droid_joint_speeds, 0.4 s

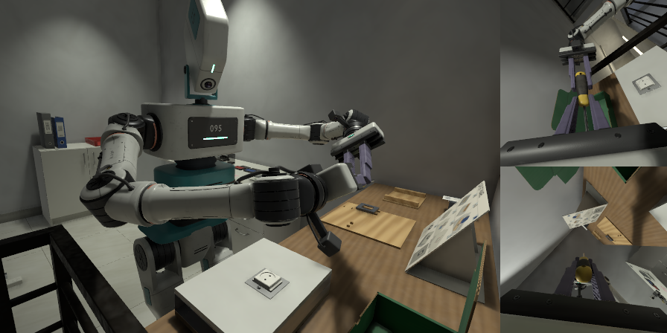R joints 70 28 -57 62 -39 65 69, 597 1 1148, 2 99 -11, -81 -5 -58, 32. L joints 86 46 -75 93 -70 45 -66, 594 53 1147, 39 -79 -48, -81 -4 -58, 26. Torso joints 389. Base. Camera 784 -521 1296, -66 72 -23, 73 68 4

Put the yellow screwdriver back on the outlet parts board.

[0.00, 0.00, 0.00, 0.00, 0.00, 0.00, 0.00, 0.61, 0.00, 0.00, 0.00, 0.00, 0.00, 0.00, 0.00, 1.00, 0.000, 0.000, 0.000, 0.000]
